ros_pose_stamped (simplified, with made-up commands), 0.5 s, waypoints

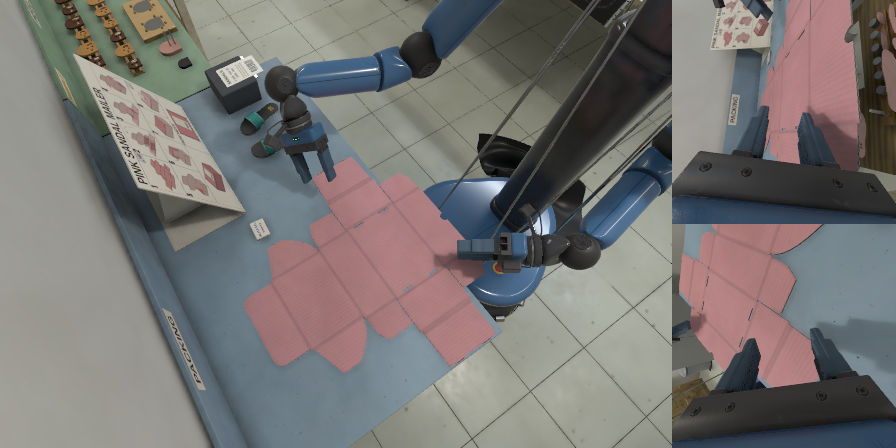R 604 -228 875, 4 62 -79, 57 -66 -49, 64. L 434 107 859, 73 -63 -26, -26 10 -96, 38. Base. Camera 823 232 1657, -21 -38 -90, -84 54 -3
right_pose: {position: {x: 0.6038, y: -0.2279, z: 0.8748}, orientation: {x: -0.904, y: -0.278, z: -0.114, w: 0.306}}
right_gripper: {position: 0.0635}
left_pose: {position: {x: 0.4343, y: 0.1070, z: 0.8589}, orientation: {x: -0.367, y: 0.704, z: -0.563, w: 0.228}}
left_gripper: {position: 0.0380}
base: {forward: 0.0000, left: 0.0000, turn_left: 0.000}

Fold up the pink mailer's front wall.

right_pose: {position: {x: 0.6062, y: -0.2337, z: 0.8987}, orientation: {x: -0.867, y: -0.051, z: -0.054, w: 0.492}}
left_pose: {position: {x: 0.3622, y: 0.0653, z: 0.8301}, orientation: {x: -0.326, y: 0.637, z: -0.628, w: 0.306}}
base: {forward: -0.0002, left: 0.0000, turn_left: 0.000}
